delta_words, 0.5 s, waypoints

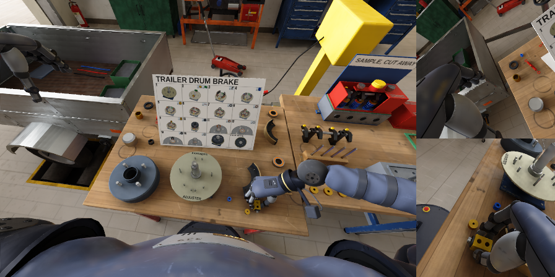R 174 590 113, -4 97 -26, -99 0 17, 18, tips 15 29 125, 24 61 126, 7 62 126, -10 40 66, -21 39 59. L -395 244 338, 0 100 0, -7 0 -100, 96, tips 15 12 123, 21 -106 124, 4 -106 125, -13 -107 122, -28 -104 102. Base. Head 4 56. Camera 1469, 0 83 56, 100 0 0

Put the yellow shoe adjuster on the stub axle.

R left 1 up 10 near 1 tipaway 0 close 17t502523492i498488495m499491495r500500497l500500497 L right 0
